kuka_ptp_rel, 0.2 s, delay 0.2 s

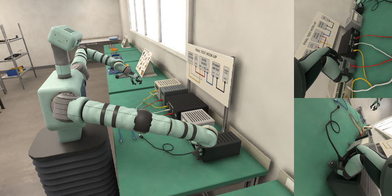R joints 78 41 -108 31 -35 76 36, 605 -275 887, 24 3 -97, -13 99 0, 2, tips 20 29 89, 16 49 92, 6 37 53. L joints 106 111 -119 125 -103 21 169, 430 372 1053, 31 10 -94, -75 63 -18, 15, tips 14 -20 91, 14 -59 92, 5 -37 62. Torso joints 295. Base. Camera 227 -964 1553, 18 89 -42, 97 -22 -7

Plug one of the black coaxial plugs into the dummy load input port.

R: PTP_REL {A1 0.98, A2 3.73, A3 0.20, A4 7.97, A5 0.54, A6 -5.04, A7 2.87}
R: GRIP(0.0)
L: PTP_REL {A1 0.03, A2 0.42, A3 0.02, A4 0.25, A5 0.14, A6 0.06, A7 -0.35}
L: GRIP(15.5)
SET_base({forward 0.3, left 0.0, turn_left 0.03})
